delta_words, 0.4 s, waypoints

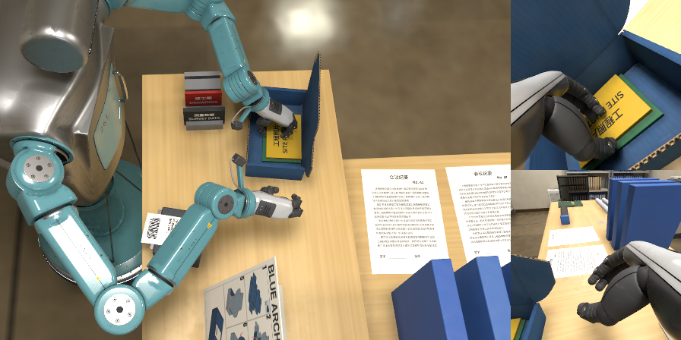R 148 1275 513, 30 77 57, 88 0 -47, 30, tips 15 24 124, 21 69 125, 4 70 125. L 143 1410 748, -2 100 0, -100 -2 6, 38, tips 16 -17 123, 21 -69 125, 4 -70 126. Base. Camera 1453, 6 91 41, 100 -6 0

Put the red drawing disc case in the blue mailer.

R left 1 up 1 tipaway 0 close 1t500500500 L left 10 up 35 tipleft 1 close 8t500494500i500501499m500501500
